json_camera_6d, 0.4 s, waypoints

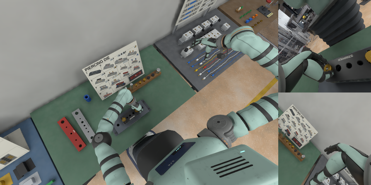R 319 -214 690, -8 36 93, -61 -76 24, 81, tips 13 -10 103, 20 89 104, 5 90 105. L -17 125 931, -8 35 93, -92 -39 7, 18, tips 19 -24 104, 21 -56 106, 5 -53 105. Base. Camera 1844, 8 -36 -93
{"right": {"position": [0.319, -0.214, 0.690], "rotation": [-0.791, 0.545, -0.278, -0.607, -0.759, 0.237], "gripper": 0.081, "thumb": [0.013, -0.010, 0.103], "index": [0.020, 0.089, 0.104], "middle": [0.005, 0.090, 0.105]}, "left": {"position": [-0.017, 0.125, 0.931], "rotation": [-0.393, 0.848, -0.355, -0.916, -0.394, 0.074], "gripper": 0.018, "thumb": [0.019, -0.024, 0.104], "index": [0.021, -0.056, 0.106], "middle": [0.005, -0.053, 0.105]}, "base": [0.000, 0.000, 0.000]}

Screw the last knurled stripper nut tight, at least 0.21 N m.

{"right": {"position": [0.318, -0.214, 0.690], "rotation": [-0.791, 0.545, -0.277, -0.606, -0.759, 0.238], "gripper": 0.081, "thumb": [0.013, -0.010, 0.103], "index": [0.020, 0.089, 0.104], "middle": [0.005, 0.090, 0.105]}, "left": {"position": [-0.019, 0.123, 0.932], "rotation": [-0.621, 0.712, -0.328, -0.779, -0.607, 0.157], "gripper": 0.003, "thumb": [0.010, -0.049, 0.093], "index": [0.017, -0.035, 0.097], "middle": [0.005, -0.038, 0.097]}, "base": [0.000, 0.000, 0.000]}
